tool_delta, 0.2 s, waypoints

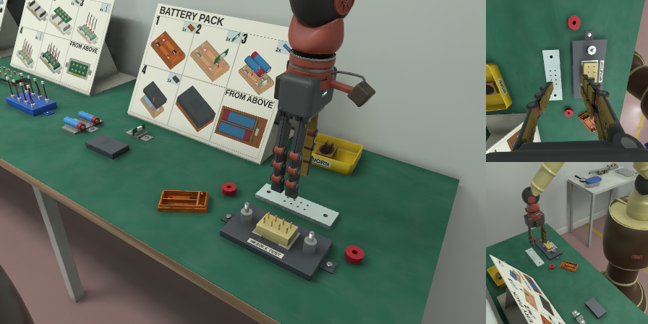R 102 351 509, -1 100 -1, -55 -1 -83, 58. Base. Camera 452, 2 55 84, 100 -4 0

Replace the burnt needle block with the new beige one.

R496465512500500500500
